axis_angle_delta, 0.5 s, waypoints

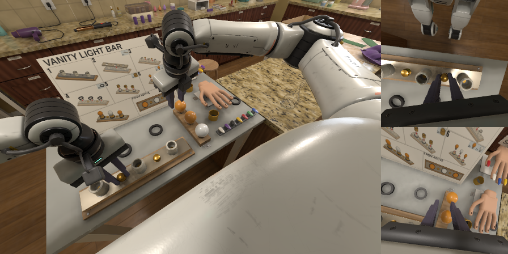R 498 -204 989, 33 -7 -94, 17 -98 13, 37. L 369 68 906, 0 0 -100, -29 96 0, 24. Base. Head -32 52. Camera 134 -40 1331, 53 -33 -78, -53 -85 0

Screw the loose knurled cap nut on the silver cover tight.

right position: 0.0 0.0 0.0; rotation: 0.98 -0.17 -0.12 0.1
left position: -0.1 -0.1 0.0; rotation: 0.00 0.00 -1.00 62.2; gripper: 1.4
base: 0.0 0.0 0.0
